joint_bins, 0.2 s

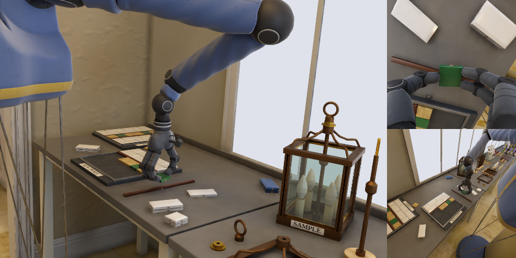R joints 78 65 -122 133 -59 -33 -24, 401 -349 55, 2 0 -100, -100 9 -2, 42, tips 0 -35 158, 15 29 160, -15 30 160. Torso joints 855. Base. Camera -726 -1179 553, 83 52 -22, 54 -84 6

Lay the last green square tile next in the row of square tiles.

131 109 130 129 122 126 155 45 128 128 128 128 128 128 128 128 128 128 128 128 128
